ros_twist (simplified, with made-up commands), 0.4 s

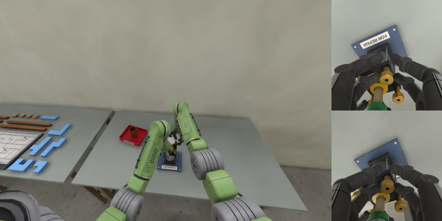R 610 -18 174, -11 5 -99, -42 -91 0, 9, tips 18 -13 146, 18 12 146, -18 18 148, -18 -17 147. L 513 59 173, 11 -5 -99, 43 90 0, 11, tips 19 14 146, 18 -13 147, -18 -19 147, -18 19 148. Base. Camera 119 8 847, 76 7 -64, 10 -100 0

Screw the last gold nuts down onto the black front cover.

right_twist: {linear: {x: -0.013, y: -0.017, z: 0.000}, angular: {x: 0.00, y: 0.01, z: -1.14}}
right_gripper: {position: 0.000}
right_thumb: {thumb_x: 0.000, thumb_y: 0.041, thumb_z: -0.019}
right_index: {index_x: 0.000, index_y: -0.054, index_z: -0.028}
right_middle: {middle_x: 0.000, middle_y: -0.063, middle_z: -0.040}
right_ring: {ring_x: 0.000, ring_y: 0.062, ring_z: -0.041}
left_twist: {linear: {x: 0.014, y: 0.018, z: 0.001}, angular: {x: 0.00, y: 0.00, z: -1.14}}
left_gripper: {position: 0.000}
left_thumb: {thumb_x: 0.000, thumb_y: -0.065, thumb_z: -0.033}
left_index: {index_x: 0.000, index_y: 0.091, index_z: -0.056}
left_middle: {middle_x: 0.000, middle_y: 0.103, middle_z: -0.058}
left_ring: {ring_x: 0.000, ring_y: -0.105, ring_z: -0.056}
cmd_vel: {linear: {x: 0.000, y: 0.000}, angular: {z: 0.000}}
